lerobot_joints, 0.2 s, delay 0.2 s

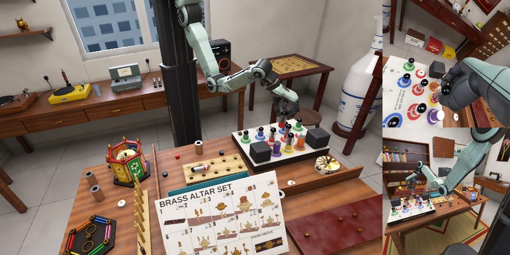R joints 0 27 96 24 -93 -34, 684 107 259, -1 -1 -100, 75 66 -1, 20, tips 20 37 148, 31 76 150, 7 77 149, -13 52 68. Torso joints 718. Base. Camera 1174 -711 818, -71 42 -56, 56 82 -10
{"j1.pos": 0.2, "j2.pos": 26.9, "j3.pos": 95.6, "j4.pos": 23.9, "j5.pos": -93.0, "j6.pos": -33.8, "grip.pos": 18, "thumb_x.pos": 19.8, "thumb_y.pos": 36.9, "thumb_z.pos": 148.1, "index_x.pos": 31.1, "index_y.pos": 76.3, "index_z.pos": 149.9, "middle_x.pos": 7.0, "middle_y.pos": 76.6, "middle_z.pos": 149.5, "ring_x.pos": -13.3, "ring_y.pos": 51.6, "ring_z.pos": 68.0, "t1.pos": 717.9, "forward.pos": 0.0, "left.pos": 0.0, "turn_left.pos": 0.0}

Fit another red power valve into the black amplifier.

{"j1.pos": -7.9, "j2.pos": 32.2, "j3.pos": 85.8, "j4.pos": 25.2, "j5.pos": -88.9, "j6.pos": -37.2, "grip.pos": 5, "thumb_x.pos": 23.5, "thumb_y.pos": 72.0, "thumb_z.pos": 133.6, "index_x.pos": 27.9, "index_y.pos": 58.1, "index_z.pos": 143.3, "middle_x.pos": 6.8, "middle_y.pos": 59.5, "middle_z.pos": 141.5, "ring_x.pos": -13.2, "ring_y.pos": 51.7, "ring_z.pos": 68.0, "t1.pos": 717.9, "forward.pos": 0.0, "left.pos": 0.0, "turn_left.pos": 0.0}
